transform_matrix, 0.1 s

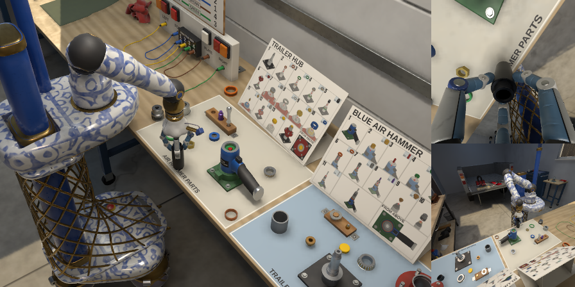R 220 -278 84, 1 -1 -100, -100 1 -1, 36, tips 0 -26 145, 24 13 146, -22 12 146. Base. Camera -378 -1334 1231, 43 60 -68, 81 -58 0
matrix: -0.012 -1.000 0.010 0.220 -1.000 0.012 -0.008 -0.278 0.008 -0.010 -1.000 0.084; gripper: 0.036; thumb: 0.000 -0.026 0.145; index: 0.024 0.013 0.146; middle: -0.022 0.012 0.146
base: 0.000 0.000 0.000

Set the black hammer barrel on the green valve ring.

matrix: -0.012 -1.000 0.010 0.220 -1.000 0.012 -0.008 -0.278 0.008 -0.010 -1.000 0.091; gripper: 0.021; thumb: 0.000 -0.012 0.140; index: 0.004 0.002 0.136; middle: -0.003 0.002 0.136
